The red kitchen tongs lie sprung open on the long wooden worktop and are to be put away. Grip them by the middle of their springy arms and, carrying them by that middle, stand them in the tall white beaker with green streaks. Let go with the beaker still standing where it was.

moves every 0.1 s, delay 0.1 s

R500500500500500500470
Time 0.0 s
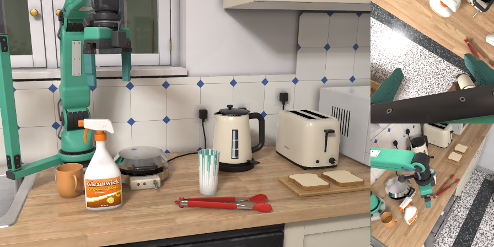C513 R453526473500600500553500585110

R504503501500499500500
R510507504500497500500
R523517508500494500500
R536529514500490500500
R545540517500488500500
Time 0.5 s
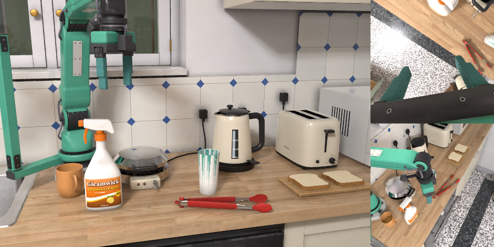C513 R458529475500600500549500587080

R549545518500487500500
R549547518500488500500
R548548518500488500500
R546549518500489500500
R546550517500489500500
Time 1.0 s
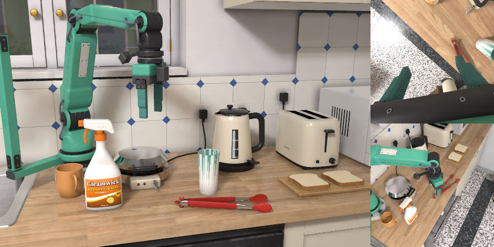C513 R477547482500600500533500594080

R545551517500490500500
R544552516500490500500
R543553516499491499500
R542554515499491499500
R541555515500492499500
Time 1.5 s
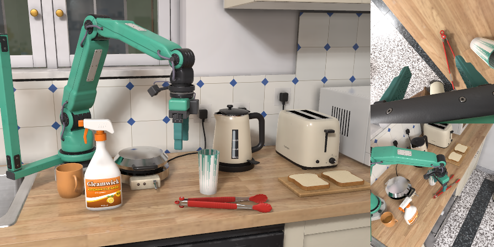C513 R499572490500600500517500599080

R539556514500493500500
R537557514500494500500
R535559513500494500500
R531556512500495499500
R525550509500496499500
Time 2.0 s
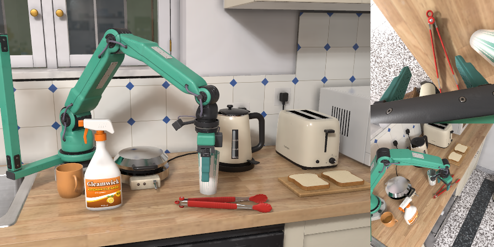C513 R515597496499600500506500600080

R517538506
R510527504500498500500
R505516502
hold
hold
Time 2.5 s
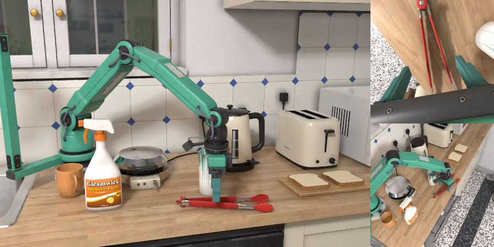C513 R521611498499600500503500600080

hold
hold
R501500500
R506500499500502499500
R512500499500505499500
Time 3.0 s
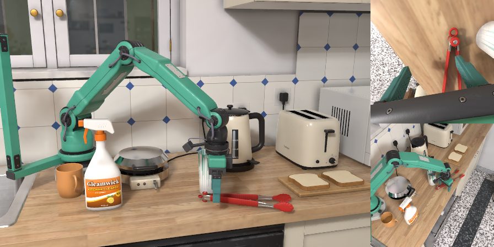C513 R522611498500600500503500600080

R521500502500507499500
R527500506500508500500
R528503513500507500500
R524507516500505500500
R515517513
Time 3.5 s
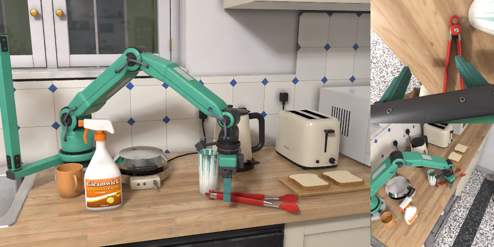C513 R531612501500600500513500599080

R508525506
R502525501
R501521500
R500522500500501499460
R500500500500500500500
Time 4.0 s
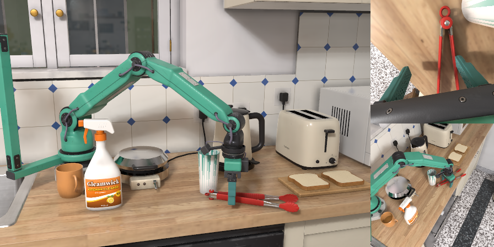C513 R534615503500600500513500599080

hold
R498501497500501500519
hold
hold
hold
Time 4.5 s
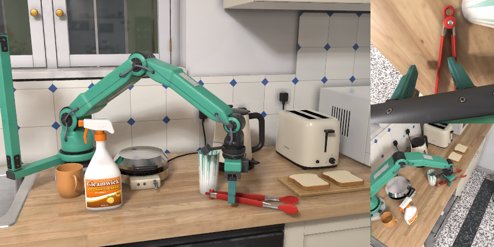C513 R534616503499600500514500599066

hold
R502494501500501500500
R504488502500503501500
R510486507501508503500
R516489511502513506500
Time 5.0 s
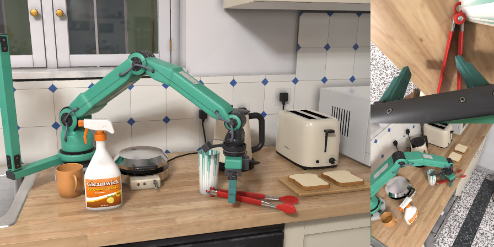C513 R535613504499600501516500599081

R521496514502516508500
R521503514502517509500
R515515510501512506500
R507525505
R502526501500502501500
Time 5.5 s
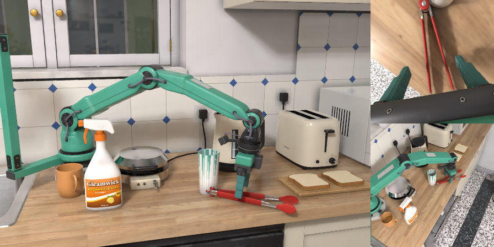C513 R543614509489599504536500593081

R501519500
R500510500
R500504500
hold
R500500500500500500460
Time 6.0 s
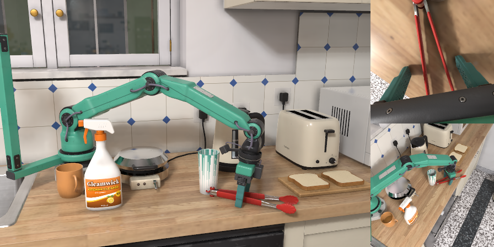C513 R543620509488599505537500593081

R500500500500500500460
R500500500500500500460
R500500500500500500460
R500500500500500500490
R500500500500500500492
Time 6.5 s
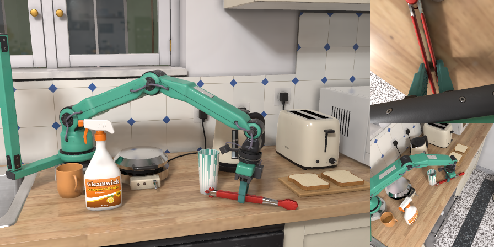C513 R543620509488599505537500593016

R500500500500500500492
R500500500500500500492
R500500500500500500490
R500500500500500500494
R500500500500500500491
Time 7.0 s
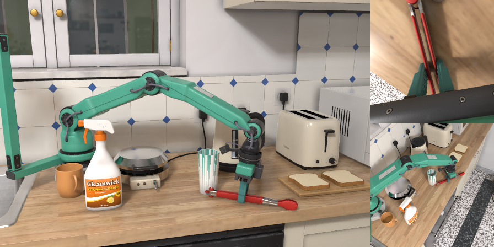C513 R543620509488599505537500593018

R500500500500500500491
R500500500500500500492
R500500500500500500494
R500500500500500500494
R500500500500500500494
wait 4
R498492496500501500500
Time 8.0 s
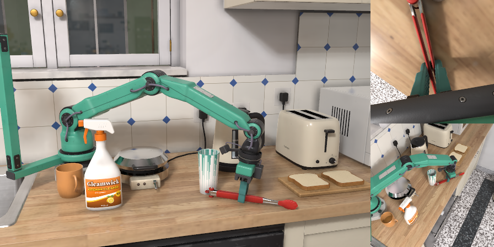C513 R543620509488599505537500593012

R497482493500500499500
R497460491500494497500
R498442492499485494500
R498435495498475490500
R498440499496468487500
